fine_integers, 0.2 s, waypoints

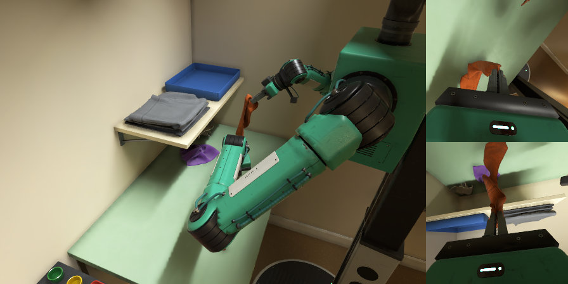R 474 -177 438, 70 11 -71, -17 99 0, 4. L 422 53 194, 5 -27 -96, -79 -60 13, 2. Base. Camera 63 836 953, 43 -71 -56, -85 -53 2
47430,-17675,43801,-1975,23523,775,395,42165,5281,19406,26108,-12700,2405,246,0,0,0

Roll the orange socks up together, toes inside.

47420,-17666,43812,-1970,23522,761,488,42085,5134,19325,25051,-14682,2781,402,-2,-2,4
